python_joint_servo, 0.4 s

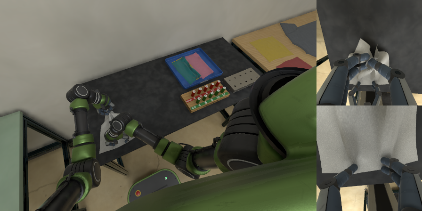R joints -34 2 94 32 -74 122, 415 68 17, 0 -2 -100, -2 -100 2, 53, tips 0 -36 145, 12 34 146, -12 35 146. L joints -10 22 81 40 -94 104, 589 64 92, 0 0 -100, -3 -100 0, 0, tips 0 5 142, 12 -8 144, -12 -7 144. Torso joints 732. Base. Camera 94 -29 861, 45 -22 -86, -43 -90 0
right.servo_j([-0.590, 0.044, 1.643, 0.565, -1.296, 2.136])
right.gripper.move(0.053)
right.move_thumb(0.000, -0.036, 0.145)
right.move_index(0.012, 0.034, 0.146)
right.move_middle(-0.012, 0.035, 0.146)
left.servo_j([-0.169, 0.376, 1.414, 0.690, -1.648, 1.817])
left.gripper.move(0.000)
left.move_thumb(0.000, 0.005, 0.142)
left.move_index(0.012, -0.008, 0.144)
left.move_middle(-0.012, -0.007, 0.144)
torso.move(0.732)
base.move(0.000, 0.000, 0.000)

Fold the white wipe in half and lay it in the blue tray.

right.servo_j([-0.589, 0.043, 1.638, 0.565, -1.292, 2.133])
right.gripper.move(0.043)
right.move_thumb(0.000, -0.028, 0.144)
right.move_index(0.012, 0.028, 0.146)
right.move_middle(-0.012, 0.029, 0.146)
left.servo_j([-0.168, 0.377, 1.412, 0.690, -1.648, 1.816])
left.move_thumb(0.000, -0.015, 0.130)
left.move_index(0.012, 0.009, 0.136)
left.move_middle(-0.012, 0.010, 0.135)
